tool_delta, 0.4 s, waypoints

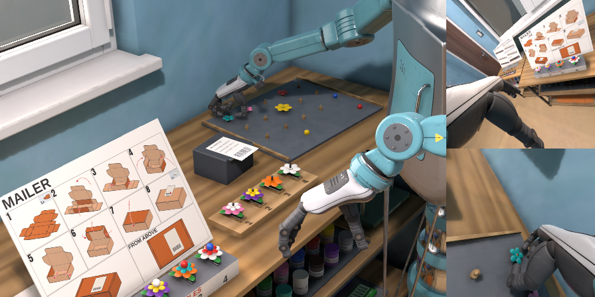R -19 956 1894, 0 100 0, -98 0 20, 21, tips 17 22 106, 17 72 108, 6 43 74. L 131 677 895, 0 100 -1, 100 0 1, 96, tips 15 12 123, 21 -106 124, 4 -106 125. Base. Camera 971, -2 49 87, 100 4 0

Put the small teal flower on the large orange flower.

R500500502500500499494t500505500i500495500m500500500 L499499500500501500500 B500500500
